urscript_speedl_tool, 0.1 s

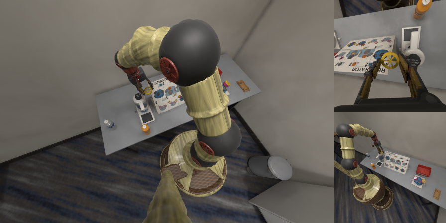R -136 643 462, 23 97 10, -90 24 -37, 57. Base. Camera 935, 0 91 41, 100 0 0

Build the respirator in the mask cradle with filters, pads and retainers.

speedl(in_tool([0.061, -0.278, 0.109, 0.21, 0.02, 0.04]), a=5)
rq_move(164)
set_base([0.000, 0.000, 0.00])
